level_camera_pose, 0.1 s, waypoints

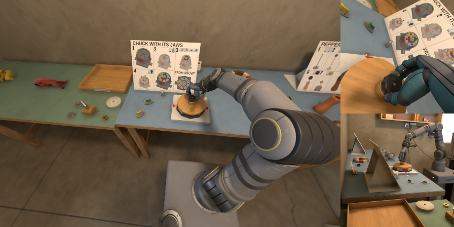R 122 479 461, 0 100 -1, -59 0 81, 35, tips 10 14 104, 20 62 105, 3 61 105. Base. Camera 1430, 0 81 59, 100 0 0
R530620365500600499441500581035t500500500i500500500m500500500 B500500500

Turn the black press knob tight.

R530620365500600499442500581039t499497500i500503500m500503500 B500499500
